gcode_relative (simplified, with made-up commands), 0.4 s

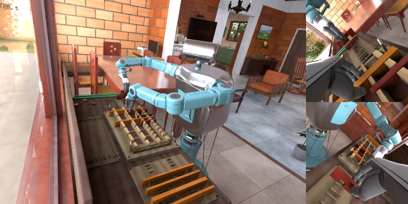R 460 -381 96, 0 -1 -100, 0 100 -1, 5, tips 15 37 124, 24 57 126, 7 57 126. L 500 -175 34, 4 -1 -100, 0 100 -1, 16, tips 15 -31 124, 24 -61 125, 6 -61 125. Base. Camera 907 827 586, -47 -79 -40, -88 46 13

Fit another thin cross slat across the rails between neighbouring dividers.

T1 G91 G1 X-4.1 Y89.2 Z15.5 A0.0 B0.0 C0.0 S0.0
T2 G91 G1 X1.9 Y44.7 Z33.2 A0.0 B0.0 C0.0 S14.5
T2 M100 (thumb) -0.1 -1.7 0.1
T2 M100 (index) 0.0 1.3 0.1
T2 M100 (middle) 0.0 0.8 -1.0
